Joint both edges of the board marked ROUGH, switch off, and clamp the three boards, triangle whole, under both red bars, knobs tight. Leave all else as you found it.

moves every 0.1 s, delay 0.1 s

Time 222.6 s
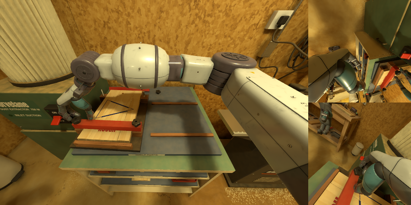C540 R421587326500600500400500501059t522525653i530617654m506591655e560536328 L385586257586500552500400500045t521475653i530410654m506410655e367515125 E500540

R500491500i500497500
R500483500i500497500
R499477499i500497500
R493477494500501500500i500497500e493484500
R488481489500502500500i500497500e489484500
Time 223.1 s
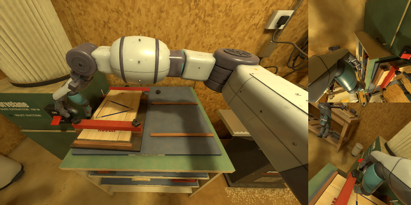C540 R421580326500600500400500501057t521524653i530612654m506592655e560533328 L385586257586500552500400500045t521475653i530410654m506410655e367515125 E500540

R487490487500503500500i500497500e488488500
R490495491e491492499
R495500495500501500500i500497500e495496499
Re498500500
Ri500497500
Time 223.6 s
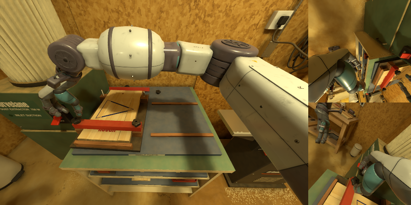C540 R416576322500600500400500504055t521524653i530608654m506592655e556527328 L385586257586500552500400500045t521475653i530410654m506410655e367515125 E500540

Ri500497500
Ri500497500
Ri500497500
R500501500i500497500
R498506501i500497500
